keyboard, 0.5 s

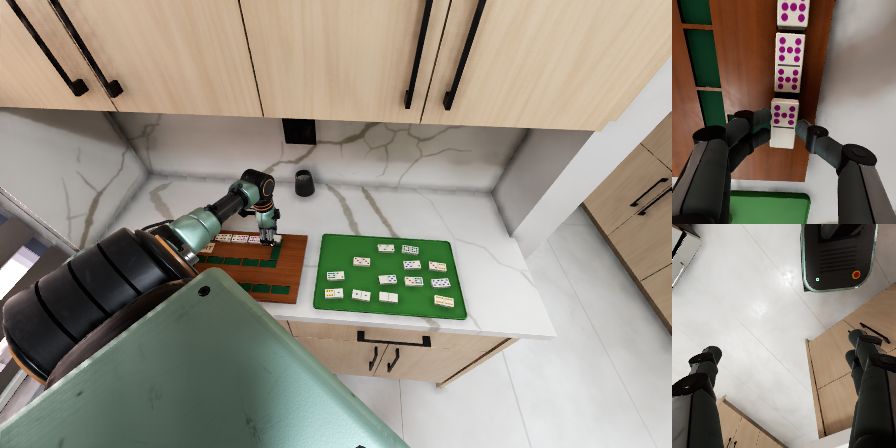R 322 664 -118, 8 99 -6, -73 10 68, 126, tips 0 -75 146, 12 74 147, -12 74 147. L -214 731 563, 0 100 0, 8 0 100, 23, tips 0 19 145, 12 -20 147, -12 -21 147. Base. Head 40 50. Camera 783, 0 76 65, 100 0 0

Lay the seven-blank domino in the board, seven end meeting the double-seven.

L> d1 f14 w3 q1 x15
